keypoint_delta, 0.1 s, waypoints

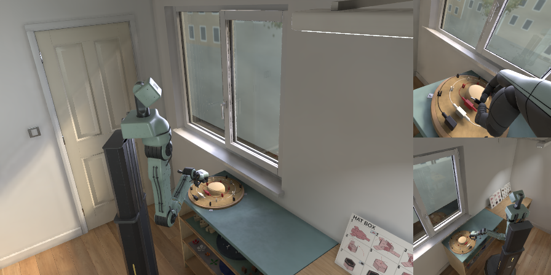R -122 1208 1908, -4 96 29, 63 -20 75, 0, tips 23 45 128, 26 66 131, 8 54 76, -13 52 68. Base. Camera 1381, -3 41 91, 100 6 0

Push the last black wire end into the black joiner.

R503521499494498503494498503t503516491i502485490m500499501r500500500 B500500500
